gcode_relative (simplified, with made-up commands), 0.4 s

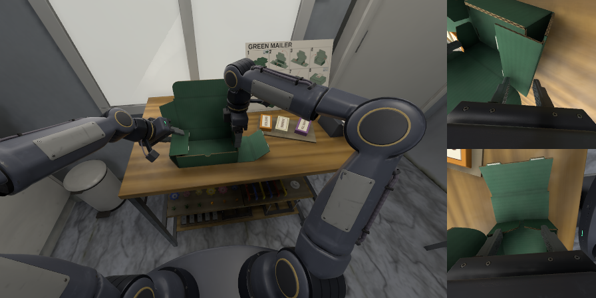R 478 -115 73, 1 0 -100, -100 3 -1, 75. L 510 104 70, 52 -48 -71, 2 83 -55, 44. Base. Camera 49 -10 486, 67 -9 -74, -14 -99 0

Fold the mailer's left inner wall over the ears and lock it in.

T1 G91 G1 X0.0 Y0.0 Z0.0 A0.0 B0.0 C0.0 S75.4
T2 G91 G1 X0.2 Y-5.4 Z-1.2 A2.8 B0.7 C0.3 S42.2
